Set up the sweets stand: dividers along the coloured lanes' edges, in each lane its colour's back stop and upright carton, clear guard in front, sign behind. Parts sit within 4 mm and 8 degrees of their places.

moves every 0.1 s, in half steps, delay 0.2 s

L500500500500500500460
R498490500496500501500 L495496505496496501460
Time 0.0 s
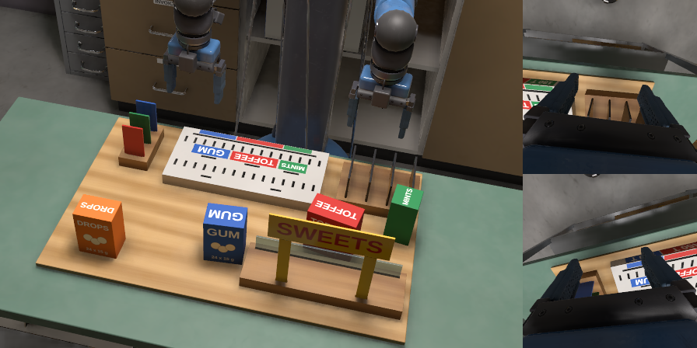C544 R479746563500600500596500471094e484710639 L572746541500600500596500471094e586713616

R496476499490502500500 L489492515490490502460
R477468499486516501500 L478488531489482505500
R451468501488534501500 L469484546491472504460
R425476504491548498500 L468486548493470504460
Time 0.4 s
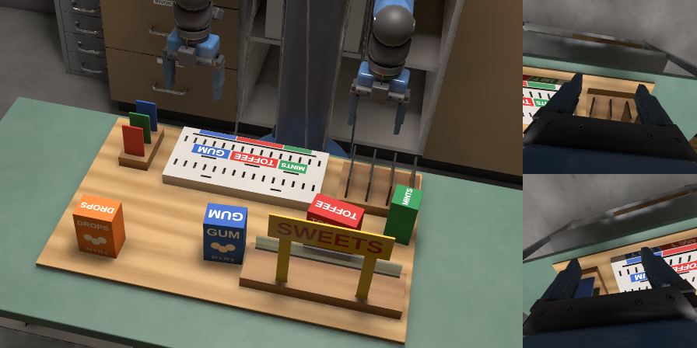C544 R477742563499600494594499466094e484711641 L569745545499600494598500478068e586714621

R409486506495558497500 L470494541497474505470
R405494505499564496500 L479502527501482504500
R405498505501564496500 L490510512504492501500
R405500507502564498500 L499510504
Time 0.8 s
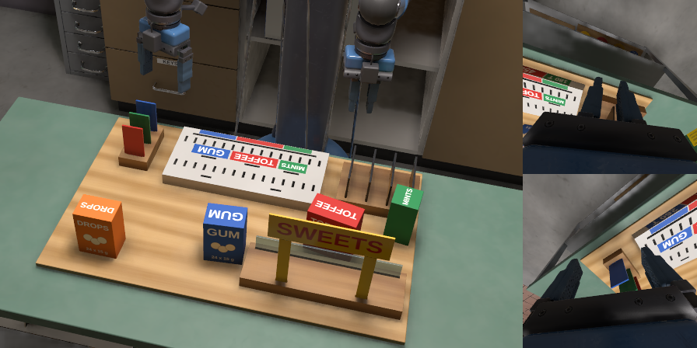C544 R458738564498600490571495430094e479710641 L563743554497600491600502497024e587715629

R403500507503564497500 L500504502502500500500
R406500509503562495500
R412502509505558495500
R426506508507550496500
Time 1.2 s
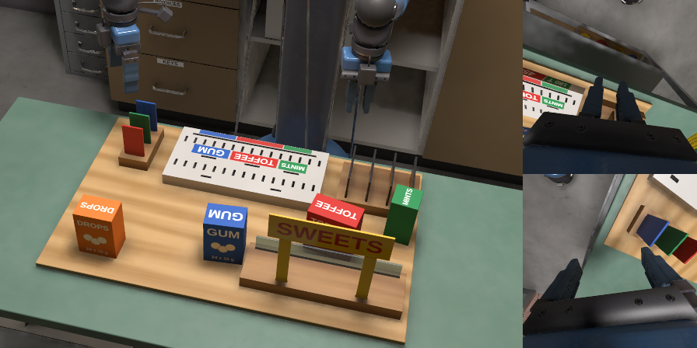C544 R437738565498600494530495405094e471708636 L563744554498600493600502498024e587715629

R444508506509538496500
R466512503505524497500
R484512502502512500500
R496510501
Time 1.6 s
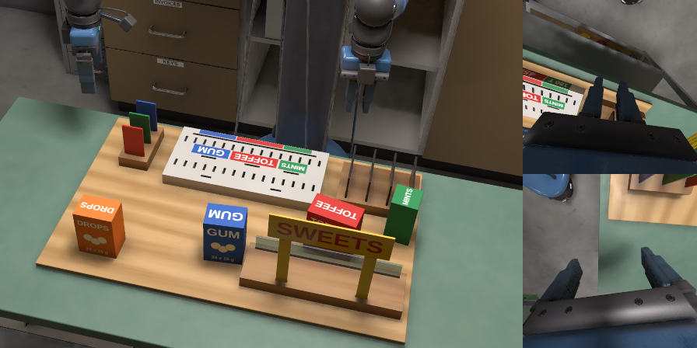C544 R424740567500600500500500400094e464705632 L563744554498600493600502498024e587715629

hold
hold
hold
hold
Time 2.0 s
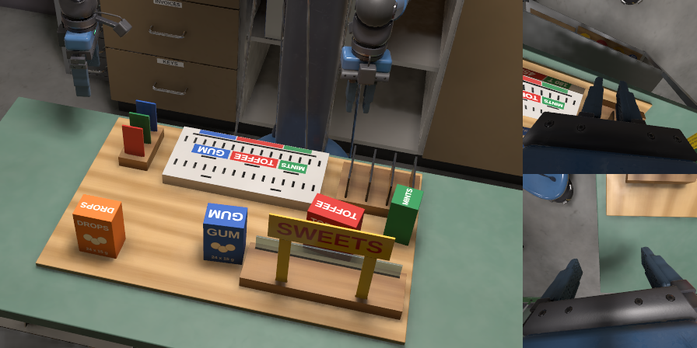C544 R423742567500600500498500400094e464705632 L563744554498600493600502498024e587715629

R500494500 L500494500
R500480500e500482500 L500480500e500482498
R500464500e500464500 L500466500e500464498
R500460502e500456500 L500460500e500456500
R500468502e500462502 L500466502e500462502
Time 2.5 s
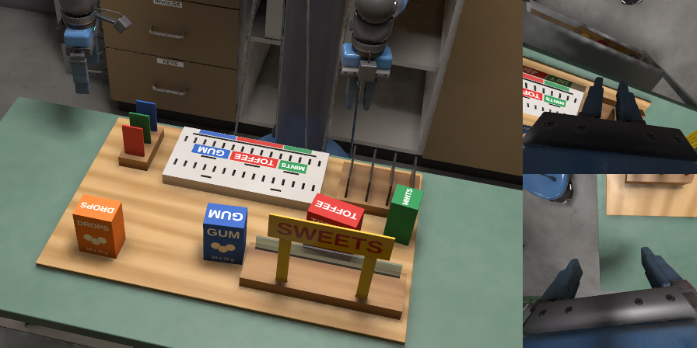C544 R423737567500600500499500400094e464701632 L563740554498600493600502498024e587711629

R500480502e500478500 L500480502e500478502
hold
hold
hold
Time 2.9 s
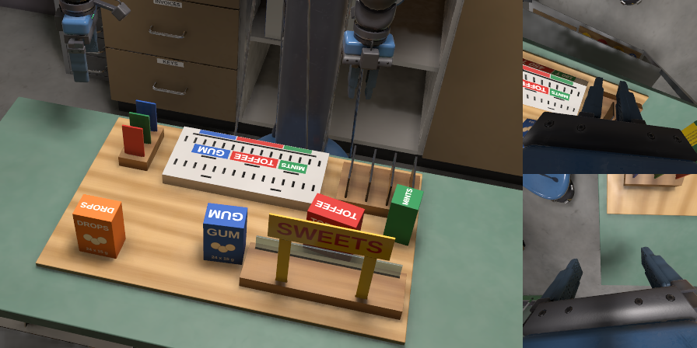C544 R423733567500600500499500400094e464696632 L563735554498600493600502498024e587706629

hold
hold
B502502498
B508508492
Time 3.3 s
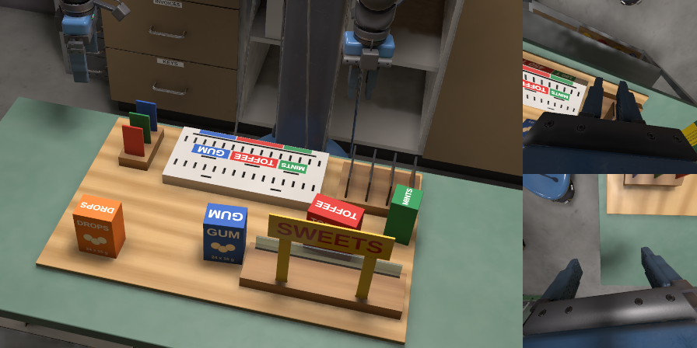C544 R423733567500600500499500400094e464696632 L563735554498600493600502498024e587706629

L502500498 B515517483
B522525476
B527530471
B531533468
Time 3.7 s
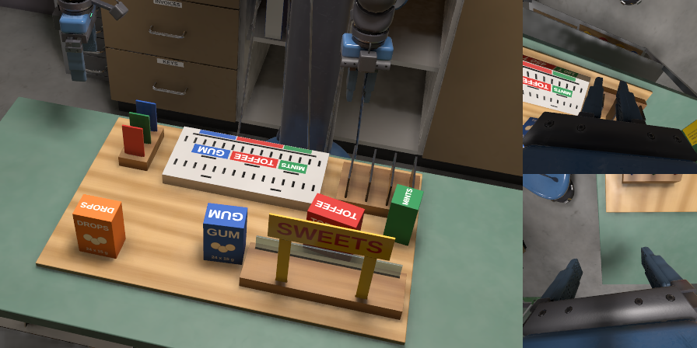C544 R422733566500600499494499400094e467696629 L561735547498600492600502494024e590706620

B533534466
B532533466
B528529469
B523524474
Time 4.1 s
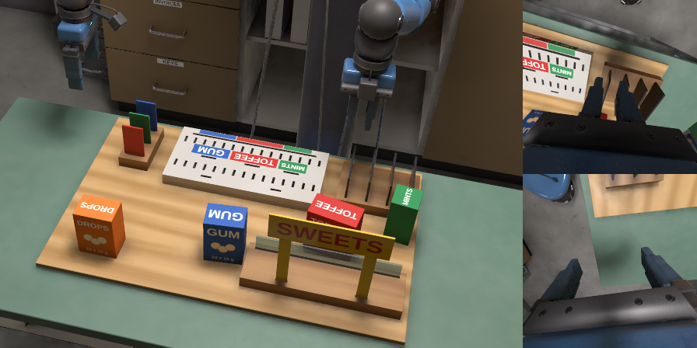C544 R423733559500600500484500401094e473696618 L559736526496600493599502484024e594706597

B517518481
B510511488
R500498504
hold
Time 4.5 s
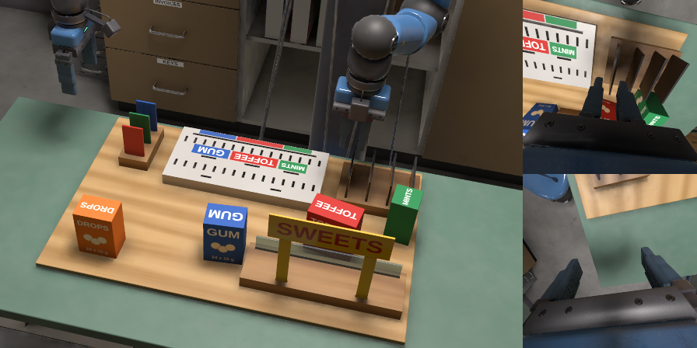C544 R422733557500600500478500403094e475696613 L556736515496600494597502477024e595706584

hold
hold
hold
hold
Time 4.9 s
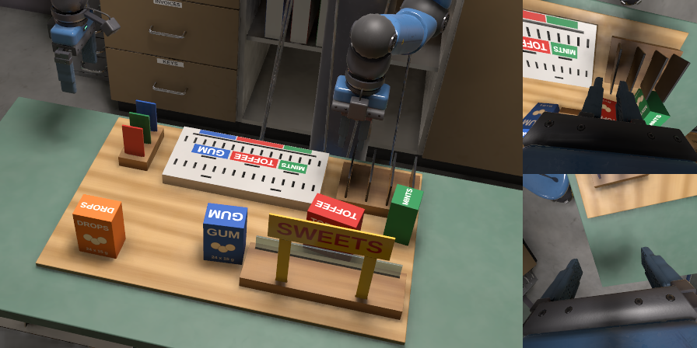C544 R421733558500600500478500403094e475696613 L555735517496600493597502477024e595706584

hold
hold
hold
hold
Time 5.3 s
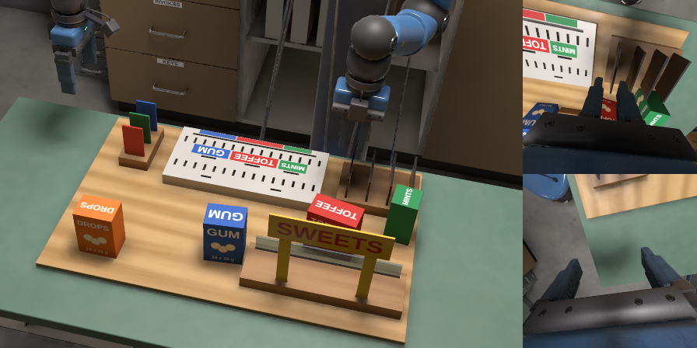C544 R422733557500600500478500403094e475696613 L556736515496600493597502477024e595706584

L507510501504500498500
L514524498507498497500
L513526499509498496500
L504518500506500495500
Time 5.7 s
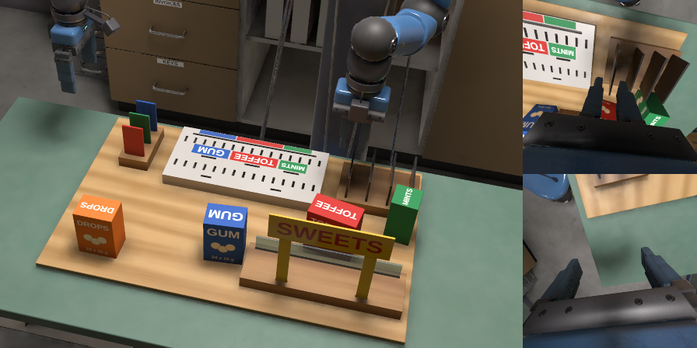C544 R421733558500600500478500403094e475696613 L557738516498600496598502478024e595706584

L501508502
hold
hold
hold
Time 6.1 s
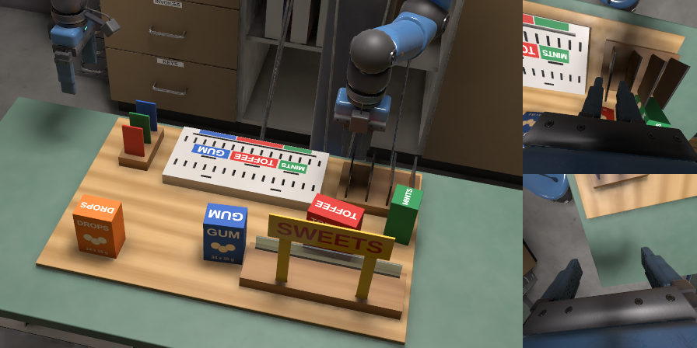C544 R422733557500600500478500403094e475696613 L558741516500600499598500478024e595706583

L500516500
L500534500502500499500
L500544500
L500546500
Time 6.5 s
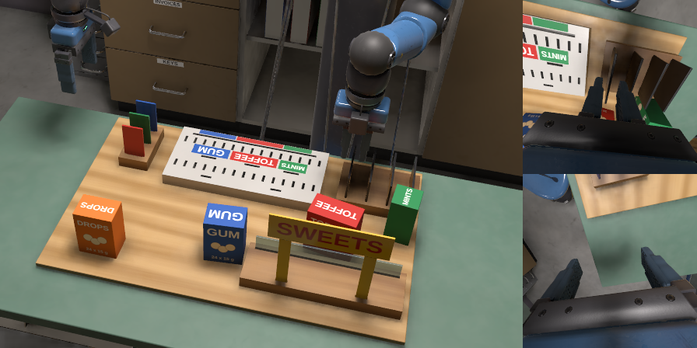C544 R421733558500600500478500403094e475696613 L558744516500600499598500478024e595706584

L500546500
L501542502
L501532502
L500520500
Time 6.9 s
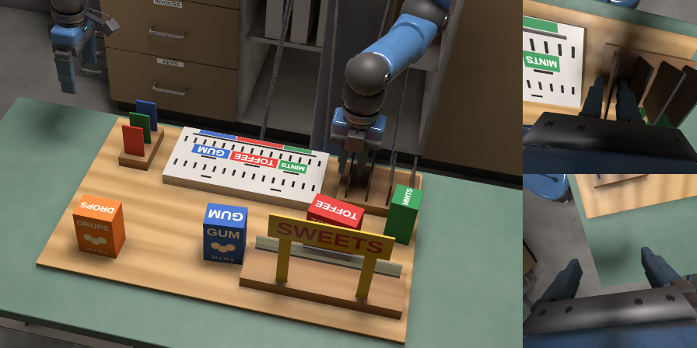C544 R421733558500600500478500403094e475696613 L558754516500600500598500478024e596706585

L500510500
hold
hold
L500498500501500502476
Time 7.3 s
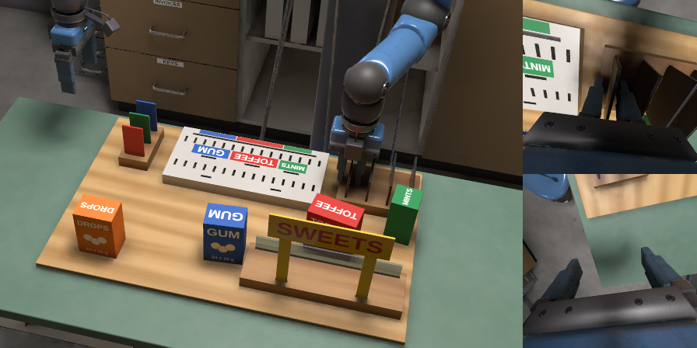C544 R421733557500600500478500403094e475696613 L558757516500600500598500478024e596706586

hold
hold
hold
hold
